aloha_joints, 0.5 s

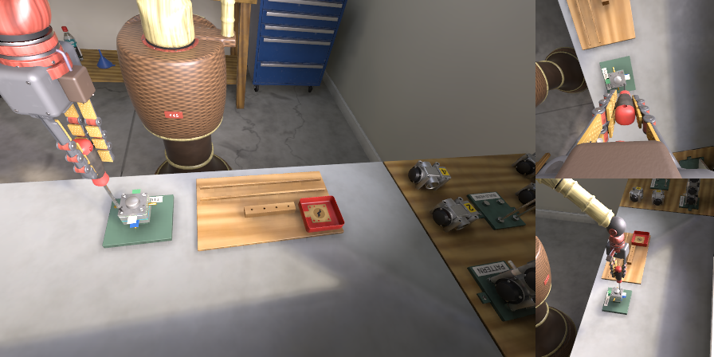R joints 5 15 27 85 -1 52 -89, 634 -50 253, 2 -1 -100, 100 -9 2, 30. Torso joints 263. Camera 952 172 601, -61 17 -77, 12 98 13
[0.079, 0.265, 0.470, 1.479, -0.015, 0.904, -1.549, 0.23, 0.263]

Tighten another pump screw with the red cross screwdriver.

[0.087, 0.268, 0.468, 1.476, 0.001, 0.912, -2.356, 0.16, 0.263]
